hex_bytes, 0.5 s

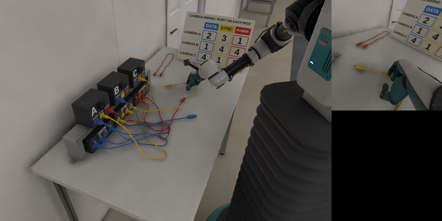R 117 710 1110, -41 91 4, 11 0 99, 12, tips 17 28 107, 17 67 108, 6 44 74, -10 40 66, -22 39 60. Base. Camera 722, 0 62 79, 100 -1 0

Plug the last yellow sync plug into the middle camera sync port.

89E7FC7867EE7FF7F7E00800800800800800800800800800800800800800800800800800800
